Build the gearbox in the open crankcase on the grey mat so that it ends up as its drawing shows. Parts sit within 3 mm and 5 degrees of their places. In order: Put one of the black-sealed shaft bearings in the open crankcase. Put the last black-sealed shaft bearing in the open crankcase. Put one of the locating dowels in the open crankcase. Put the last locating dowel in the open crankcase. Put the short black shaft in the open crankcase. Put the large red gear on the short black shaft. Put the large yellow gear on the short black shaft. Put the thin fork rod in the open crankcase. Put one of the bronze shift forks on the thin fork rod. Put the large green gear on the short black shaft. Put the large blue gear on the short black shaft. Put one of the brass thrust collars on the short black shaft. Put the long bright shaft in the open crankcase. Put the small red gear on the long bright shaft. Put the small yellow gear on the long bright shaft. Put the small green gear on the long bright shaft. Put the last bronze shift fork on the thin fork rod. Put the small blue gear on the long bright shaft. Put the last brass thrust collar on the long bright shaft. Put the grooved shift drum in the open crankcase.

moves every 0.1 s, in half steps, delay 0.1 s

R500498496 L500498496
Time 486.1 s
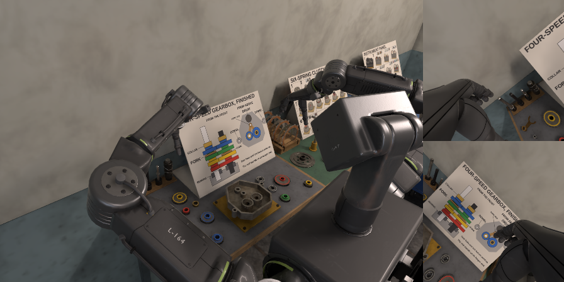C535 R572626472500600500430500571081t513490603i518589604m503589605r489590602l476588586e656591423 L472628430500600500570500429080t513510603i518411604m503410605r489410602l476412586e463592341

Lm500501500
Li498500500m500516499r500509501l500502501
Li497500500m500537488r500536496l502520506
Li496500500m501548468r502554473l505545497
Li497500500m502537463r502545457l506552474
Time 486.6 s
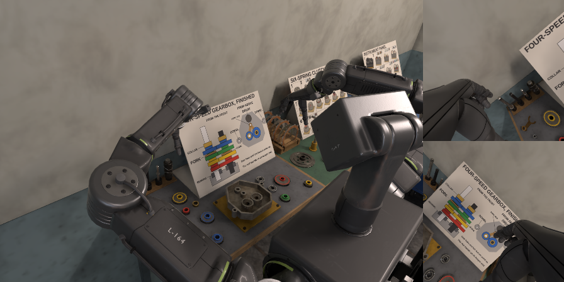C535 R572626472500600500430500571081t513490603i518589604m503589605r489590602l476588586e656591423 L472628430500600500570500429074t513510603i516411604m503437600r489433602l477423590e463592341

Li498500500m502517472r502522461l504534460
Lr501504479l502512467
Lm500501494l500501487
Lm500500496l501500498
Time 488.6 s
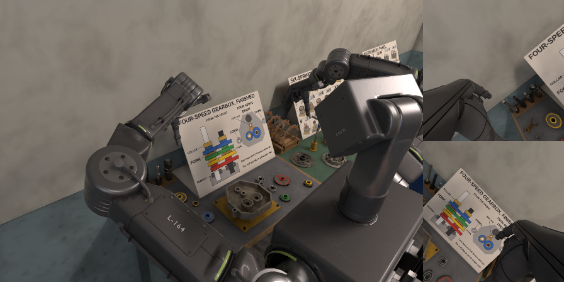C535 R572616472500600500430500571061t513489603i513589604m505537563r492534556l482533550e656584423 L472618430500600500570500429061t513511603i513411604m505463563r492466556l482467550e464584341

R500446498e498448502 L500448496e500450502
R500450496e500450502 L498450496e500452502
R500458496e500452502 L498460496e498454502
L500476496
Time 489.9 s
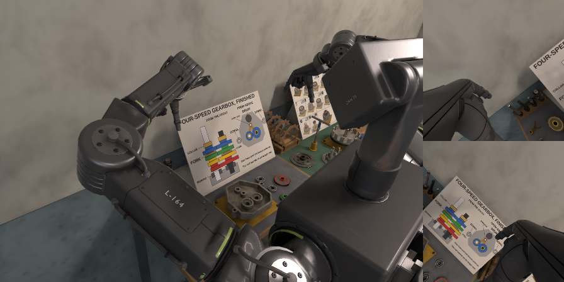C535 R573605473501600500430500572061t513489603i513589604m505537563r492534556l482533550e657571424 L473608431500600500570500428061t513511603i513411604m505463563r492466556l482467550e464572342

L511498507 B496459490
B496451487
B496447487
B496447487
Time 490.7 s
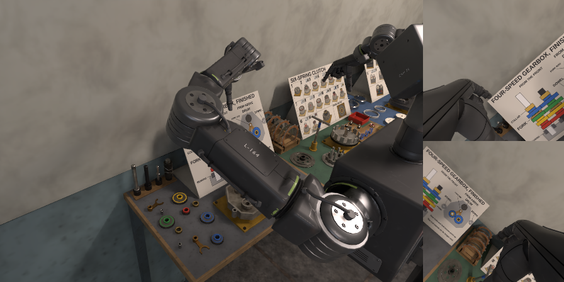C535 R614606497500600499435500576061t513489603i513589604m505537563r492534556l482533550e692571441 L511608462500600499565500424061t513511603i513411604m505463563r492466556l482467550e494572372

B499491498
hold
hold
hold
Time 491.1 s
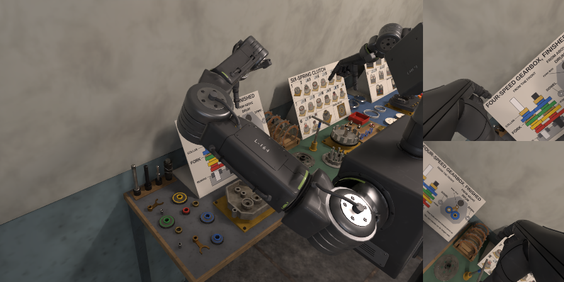C535 R617605499500600500435500576061t513489603i513589604m505537563r492534556l482533550e697570444 L514608464500600500564500424061t513511603i513411604m505463563r492466556l482467550e499572376

hold
hold
hold
hold
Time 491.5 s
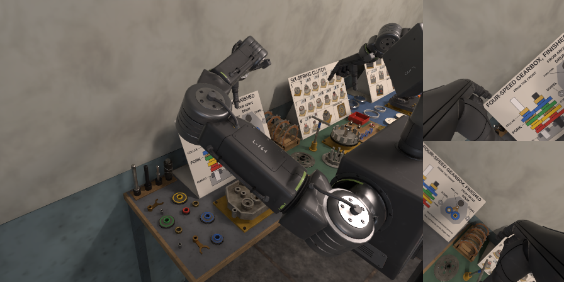C535 R618606499500600499435500576061t513489603i513589604m505537563r492534556l482533550e697571444 L515608465500600500565500424061t513511603i513411604m505463563r492466556l482467550e499572376

hold
hold
R500498496
hold
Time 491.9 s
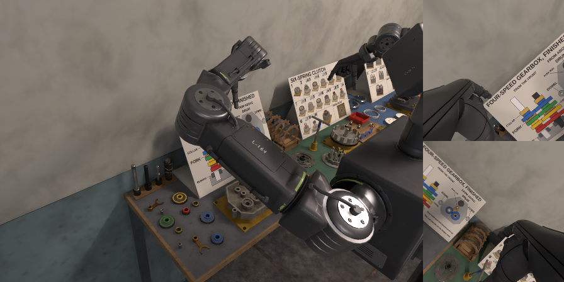C535 R617605499500600500435500576061t513489603i513589604m505537563r492534556l482533550e697571444 L514608464500600500564500424061t513511603i513411604m505463563r492466556l482467550e499572376

hold
L500500496
L497506494500502498500
L493520491501504494500e486526497
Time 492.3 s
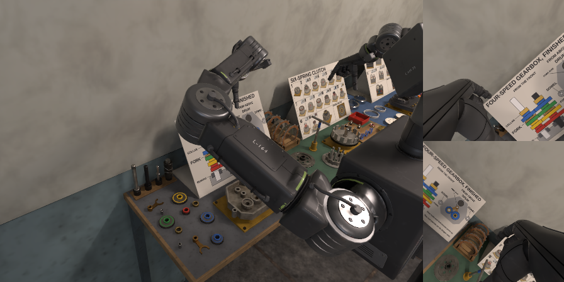C535 R618605499500600499435500576061t513489603i513589604m505537563r492534556l482533550e697571444 L514608464500600500564500424061t513511603i513411604m505463563r492466556l482467550e499572376

L489536489501506490500e475546492
L486554483501510484500e463570485
L480568476502512482500e456590474
L471582467504512478500e453604461
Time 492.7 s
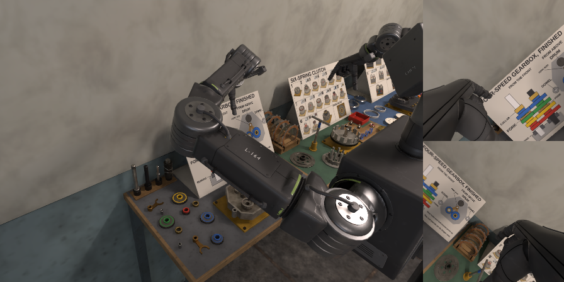C535 R617605499500600499435500576061t513489603i513589604m505537563r492534556l482533550e697571444 L513613463505600500562497421061t513511603i513411604m505463563r492466556l482467550e495578375

L462592458506510478500e455616448
Re498504504 L453600445508506479500e458630430
L442606430508504483500e466640412
L434612415509500487500e476636393
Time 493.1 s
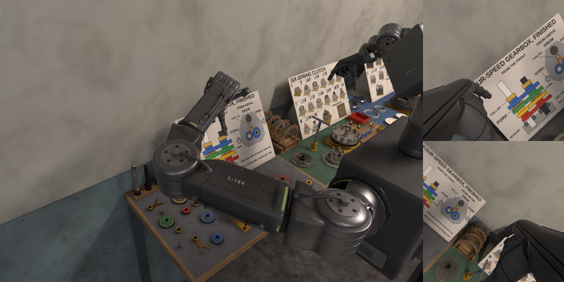C535 R617605499500600499435500576061t513489603i513589604m505537563r492534556l482533550e697571444 L507631456519598503555492417061t513511603i513411604m505463563r492466556l482467550e487598366

L425614399507496493500e488626374
L421612382506494501500e501610363
L420604366501492508500e512588354
L423594356497494516500e522566353
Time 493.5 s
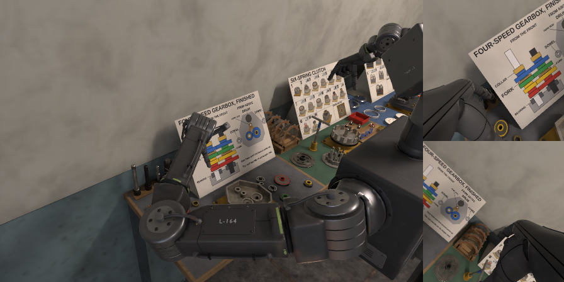C535 R617605499500600499435500576061t513489603i513589604m505537563r492534556l482533550e697571444 L494650438523597508557493418061t513511603i513411604m505463563r492466556l482467550e484620345

L430582351492494523500e528540356
L439568354487498529500e531518366
L449550361485502533500e531498378
L460534374481506532500e528482396
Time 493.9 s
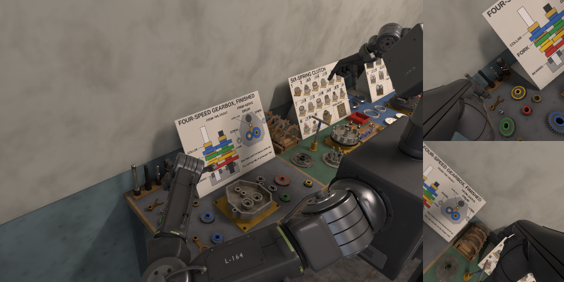C535 R617605499500600500435500576061t513489603i513589604m505537563r492534556l482533550e697571444 L481664413509600504560498420061t513511603i513411604m505463563r492466556l482467550e488629319

L470522389481508532500e524470414
L479512408481510530500e520466432
L487506426481512526500e515466447
L491500445484512521500e512472463
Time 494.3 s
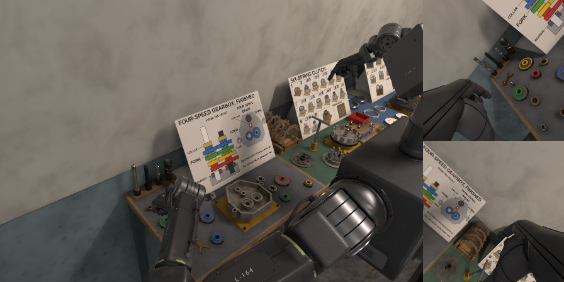C535 R617605499500600500435500576061t513489603i513589604m505537563r492534556l482533550e697571444 L475668394489599494555501417061t513511603i513411604m505463563r492466556l482467550e493624302

L496498461489510515500e506474476
L498498476493506509500e505486486
L501498486495502506500e503494494
hold
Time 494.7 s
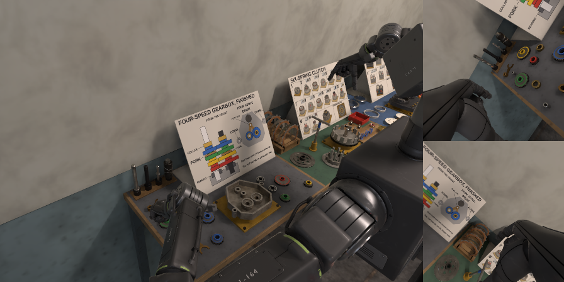C535 R617605499500600500435500576061t513489603i513589604m505537563r492534556l482533550e697571444 L474668387480597489551500414061t513511603i513411604m505463563r492466556l482467550e495619297

hold
hold
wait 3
L502498496
hold
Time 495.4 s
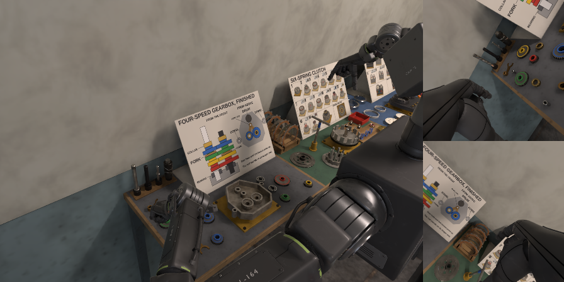C535 R617605499500600500435500576061t513489603i513589604m505537563r492534556l482533550e697571444 L474668387479597488551500414061t513511603i513411604m505463563r492466556l482467550e495619297

hold
hold
hold
R502506502500500502500
R503522510497502506500e503522510
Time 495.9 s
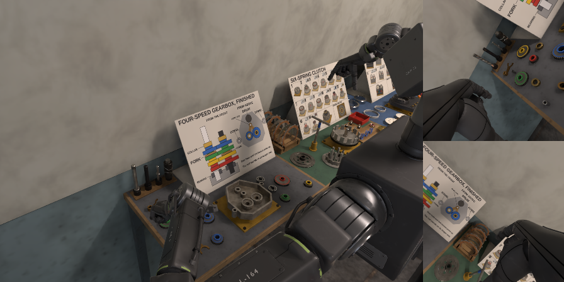C535 R617605499500600500435500576061t513489603i513589604m505537563r492534556l482533550e697571444 L474668387479597488551500414061t513511603i513411604m505463563r492466556l482467550e495618296

R500550522493506511500e506552525
R491586531486508517500e504582539
R469622533482506520500e495616556
R435650524480500522500e477636570
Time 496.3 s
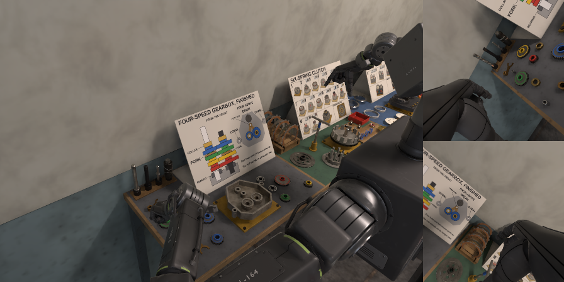C535 R616615503493600494438500578061t513489603i513589604m505537563r492534556l482533550e698578448 L474668387479597488551500414061t513511603i513411604m505463563r492466556l482467550e495618296

R393666506480492520500
R351668478482484516500e418642587
R320660445485474511500e389628586
R305638417493466507500e372604578
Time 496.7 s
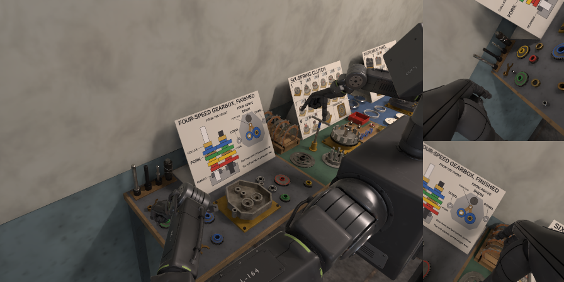C535 R597644503482596481434503575061t513489603i513589604m505537563r492534556l482533550e691603461 L474668387479597488551500414061t513511603i513411604m505463563r492466556l482467550e495619297

R311614398502462504500e363578568
R331588392508462503500e368552554
R367564401510464501500e386534540
R405540421510472499500e413520526
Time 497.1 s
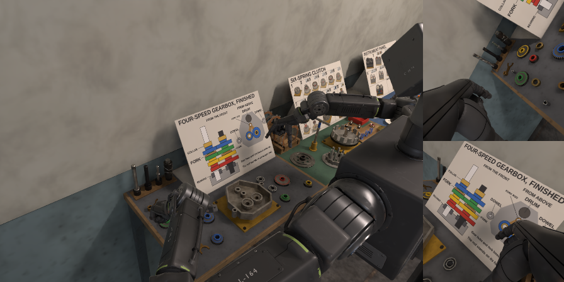C535 R565664487485596477419502558061t513489603i513589604m505537563r492534556l482533550e669618473 L474668387479597488551500414061t513511603i513411604m505463563r492466556l482467550e495618296

R446522451506482501500e444508515
R476508476
R495502491
hold
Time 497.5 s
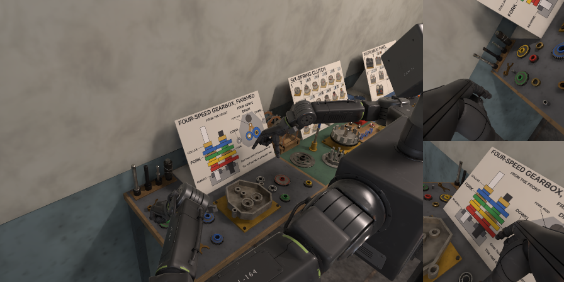C535 R555668479488597479413500549061t513489603i513589604m505537563r492534556l482533550e657620476 L474668387479597488551500414061t513511603i513411604m505463563r492466556l482467550e495618296

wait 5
R504498498
hold
hold
hold
R502524498t500504501i500497501 L511514507t500496501i500504501
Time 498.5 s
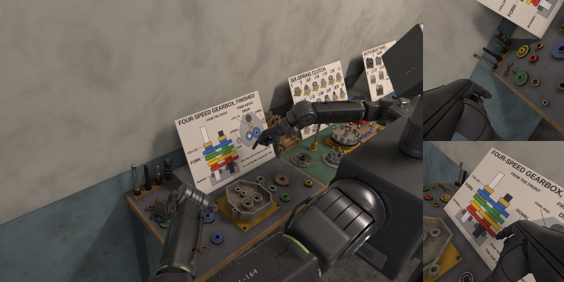C535 R556668479488597479413500549061t513489603i513589604m505537563r492534556l482533550e657620476 L474668387479597488551500414061t513511603i513411604m505463563r492466556l482467550e495618296

R502552498t500509501i500491501 L521532516t500491501i500509501
R502584498t500511501i500489501 L534556525500502500500t500489501i500510501
R502600498t500513500i500488500 L539568532t500487500i500512500
R502592498502500498500t500512500i500488500 L545576534t500488500i500513500
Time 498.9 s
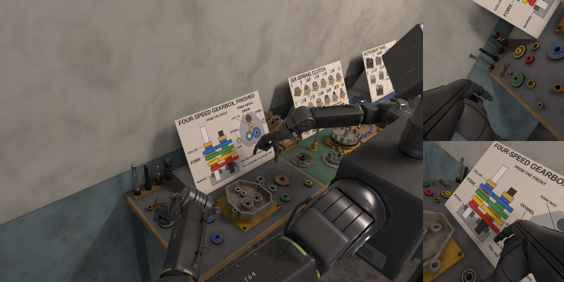C535 R556675478488597479413500549049t513497605i513580605m505537563r492534556l482533550e657624476 L476672389479597488551500414048t513503605i513420605m505463563r492466556l482467550e495625299

R502572498t500512500i500488500 L543572534t500488500i500513500
R502540498t500506500i500493500 L538560528t500486500i500513500
Rt501516498i501484498m500500498r500500498l501500498 L528544519t500488500i500512500
Rt500502500i500498500m500500499r500500499l501500500 L517524510t500491500i500511500
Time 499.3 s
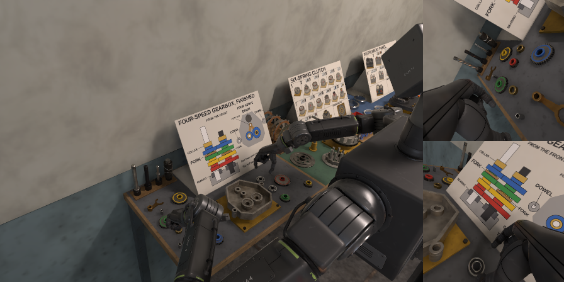C535 R556689478489597479413501549028t513511605i513567605m505537563r492534556l482533550e655629474 L483685395479597488550500413026t513488605i513435605m505463563r492466556l482467550e499639304

R502500498t500509499i500490499l500500499 Lt500492500i500505500
Rt499495501i499506501m500500501r500500501l500500501 Lt500497500i500504500
Lt500497500
Lt500497499i500505499
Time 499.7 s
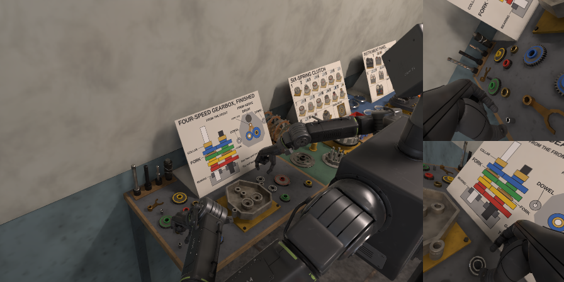C535 R556690478489597479413500549017t513518604i513559605m505536562r492534555l482533549e655630474 L485688396479597488550500413011t513478605i513444605m505463563r492466556l482467550e500642306

R500500498t500498500 Lt500499500i500501500
R498514498 Lt500494499i500506499m500500499
R496532496500500502500 Lt501488497i502511497m500500497r500500497l500500498
R497544492 Lt499500500i500498500m499500500r500501500l500501500
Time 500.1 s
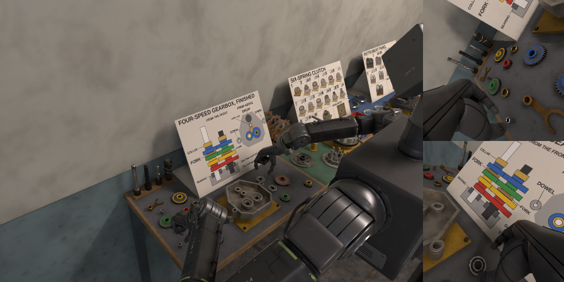C535 R556690478489597479413500549025t512513605i513565605m505537562r492534555l482533550e654630474 L485688396479597488550500413007t513476604i513448605m505463562r492466556l482467550e500642306

R497546492 Li499494501m500500501r500500501l500500501
R497538490 Lt499507502l500500501
R499526494
R499514494
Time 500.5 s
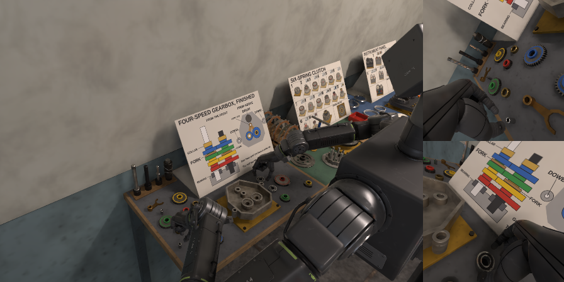C535 R555698477488597479413500549025t512513605i513565605m505537562r492534555l482533550e653634472 L485688396479597488550500413007t512474604i513447605m505463562r492466556l482467550e500642306

hold
hold
hold
R502498500500502500500t500504500i500497500
R502498500500504500500t500506500i500495500
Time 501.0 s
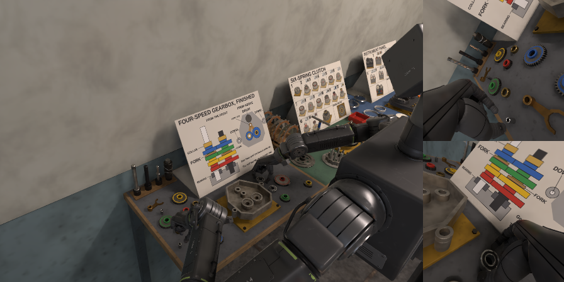C535 R554700477488597479413500549025t512513605i513565605m505537562r492534555l482533550e652635472 L485688396479597488550500413009t512476605i513446605m505463562r492466556l482467550e500642306

Ri500495500
Rt500505500i500495500
Rt500504500i500495500
Rt500502500i500497500
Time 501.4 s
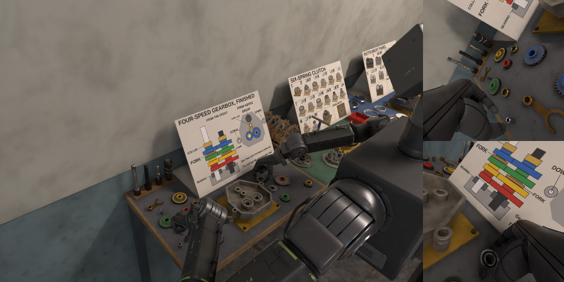C535 R554700477488597479414500551017t512519605i513560606m505537562r492534555l482533550e652636472 L485688396479597488550500413009t512476605i513446605m505463562r492466556l482467550e500642306

Rt501507498i501492498m500500499r500500499l500500499
Rt501513496i502487496m500500497r500500497l500500498
Rt501515496i502485496l501500498
R500496496t501516496m500500497l501500498
R499478490m500500497r500500498l501501498e497488506
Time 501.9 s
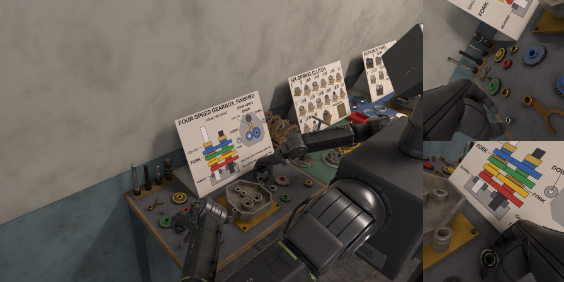C535 R554700477488597479414500551015t512520604i513558605m505537560r492534553l482533548e652636472 L485688396479597488550500413009t512476605i513446605m505463562r492466556l482467550e500642306

R494456479r500500498
R484434456i502485496m500500497r500500498l500500498
R474424433
R466422414m500500497r500500498l500500498
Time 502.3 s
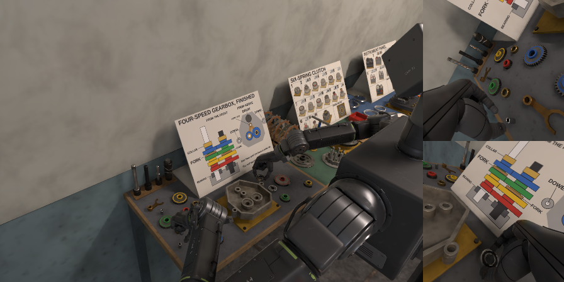C535 R553692472488597479414500551015t512520604i513559605m505537556r492534551l482533546e652633473 L485688397479597488550500413009t512476605i513446605m505463562r492466556l482467550e500642306

R461432402500498500500
R458454394
R456476387t502515496m500501498r500501498l500501498e432528492
R456500387498498500500
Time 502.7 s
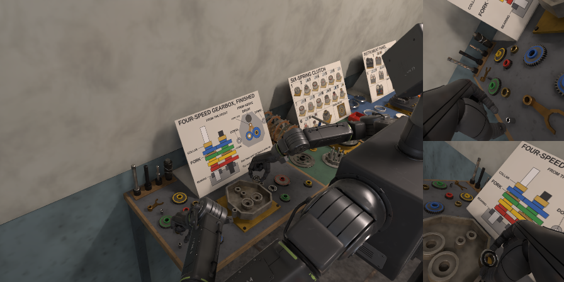C535 R546682455488597480414500551015t512520604i513559605m505537554r492534549l482534545e646635473 L485688396479597488550500413009t512476605i513446605m505463562r492466556l482467550e500642306

R458514392
R466520410
R476516433r499501499l500501500
R487510463
